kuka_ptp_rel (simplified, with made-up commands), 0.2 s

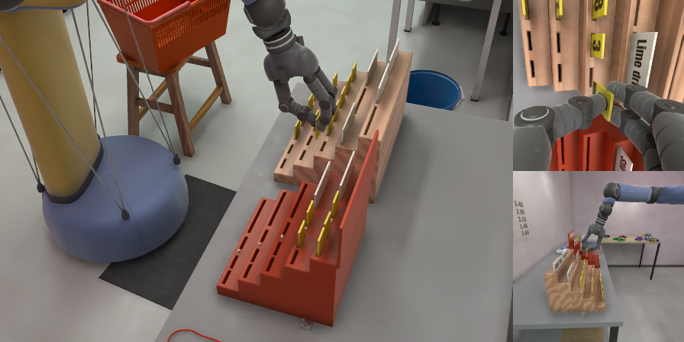R joints 109 66 -113 96 -66 -7 129, 828 -582 186, 38 -7 -92, 91 -17 38, 0, tips 0 -2 172, 15 18 180, -15 17 180. Torso joints 731. Base. Camera 938 -1644 1054, -16 71 -69, 98 18 -4

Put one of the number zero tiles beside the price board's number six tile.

PTP_REL {A1 1.07, A2 2.19, A3 0.39, A4 -1.04, A5 -1.08, A6 0.93, A7 -3.12}
